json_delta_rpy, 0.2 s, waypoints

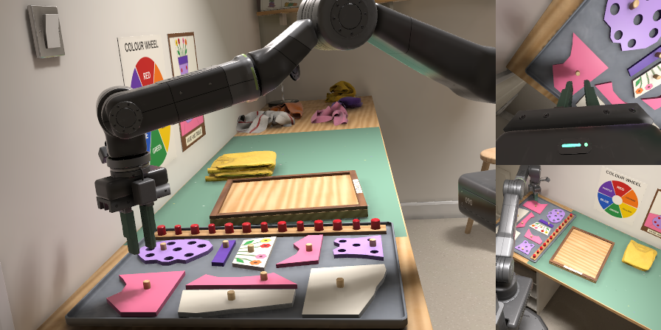R 814 44 95, 0 0 -100, -83 -56 0, 22. Base. Camera 733 960 420, -12 -97 -23, -98 14 -10

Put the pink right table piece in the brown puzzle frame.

{"arm": {"position": {"x": 7.9, "y": 4.4, "z": -27.2}, "rotation": {"roll": -0.2, "pitch": -0.3, "yaw": -0.8}}}
